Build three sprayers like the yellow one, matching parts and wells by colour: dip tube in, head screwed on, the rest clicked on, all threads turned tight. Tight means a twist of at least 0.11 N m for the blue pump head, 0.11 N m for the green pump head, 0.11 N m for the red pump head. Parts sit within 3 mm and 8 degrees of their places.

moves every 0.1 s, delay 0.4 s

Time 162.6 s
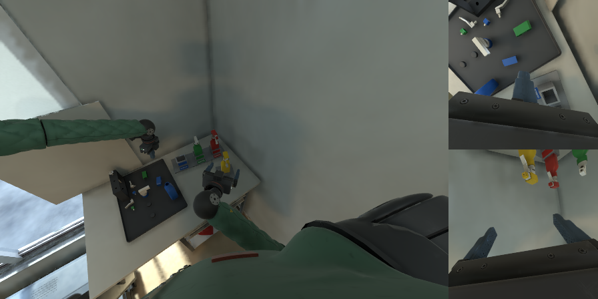C549 R501637345529535589405500531110e581683247 L390679391484598490519513597000e338559306

L461526475503479507500e492517485
L465527477503480506500e495516489
L470525480503482506500
L478522485503485505500
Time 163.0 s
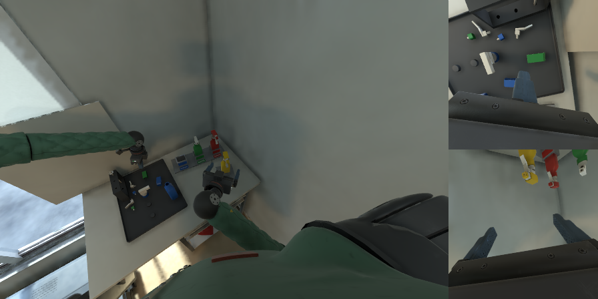C549 R501638345529535589405500531110e581683247 L372689380480597487486510599000e331563297

L484520489502488504500
L492511494501493502500
L498504497
hold
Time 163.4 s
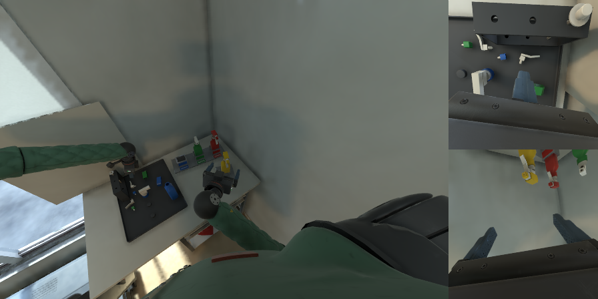C549 R501638345529535589405500531110e582683247 L357701372475596485459503591000e328569291

hold
hold
hold
hold
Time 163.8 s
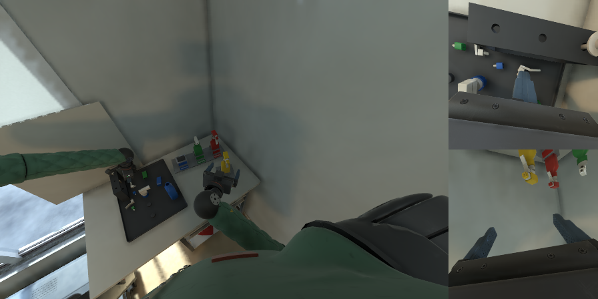C549 R501638345529535589405500531110e582683247 L353707369474595484449500586000e328572290

L502497500
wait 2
L501498499
hold
L499505498
